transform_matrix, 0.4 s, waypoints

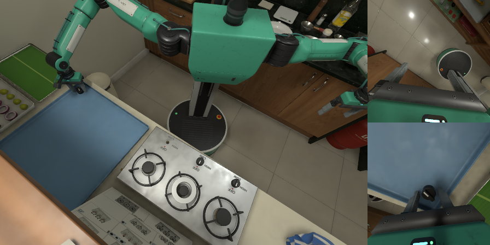R 145 -772 24, 0 0 -100, 12 -99 0, 50. L 312 503 246, 0 0 -100, 0 -100 0, 110. Base. Camera 726 -186 833, -46 4 -89, -6 100 7
right matrix: 0.993 0.117 0.000 0.145 0.117 -0.993 -0.001 -0.772 0.000 0.001 -1.000 0.024; gripper: 0.050
left matrix: 1.000 0.000 -0.001 0.312 0.000 -1.000 0.001 0.503 -0.001 -0.001 -1.000 0.246; gripper: 0.110
base: 0.000 0.000 0.000

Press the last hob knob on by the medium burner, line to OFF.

right matrix: 0.993 0.117 0.000 0.145 0.117 -0.993 -0.001 -0.773 0.000 0.001 -1.000 0.024; gripper: 0.000
left matrix: 1.000 0.000 -0.002 0.312 0.000 -1.000 0.000 0.503 -0.002 0.000 -1.000 0.246
